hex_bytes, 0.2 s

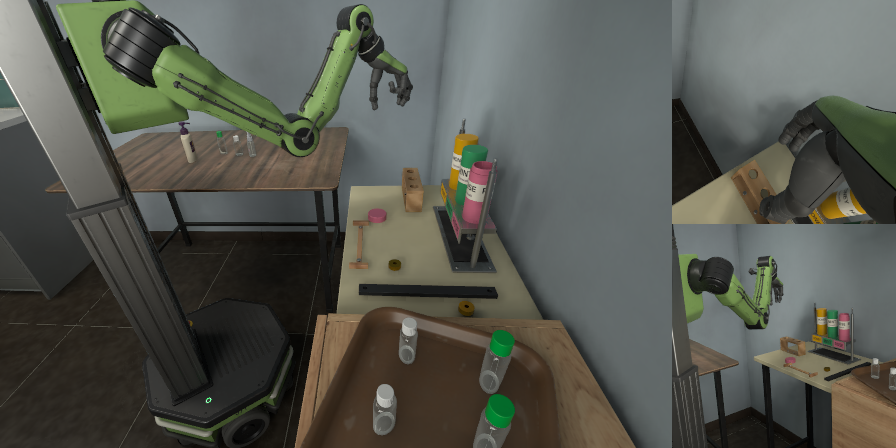R 130 230 948, 0 100 0, 92 1 40, 65, tips 15 7 124, 23 87 125, 6 86 125, -10 40 66. Base. Camera 1292, -3 55 84, 100 6 0

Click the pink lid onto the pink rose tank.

76F78D90F7FF7F78955348008008008008008008008008008008008008008007FD
